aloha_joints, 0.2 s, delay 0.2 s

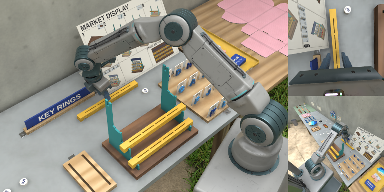R joints 6 52 24 78 -36 65 -46, 651 30 851, -8 -25 -97, -96 26 1, 36. Torso joints 480. Base. Camera -35 821 1895, 38 -59 -71, -84 -54 0
[0.110, 0.900, 0.419, 1.364, -0.622, 1.140, -0.795, 0.32, 0.480, 0.000, 0.000, 0.000]

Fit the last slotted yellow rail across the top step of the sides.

[0.099, 0.937, 0.398, 1.376, -0.643, 1.091, -0.770, 0.32, 0.480, 0.000, 0.000, 0.000]
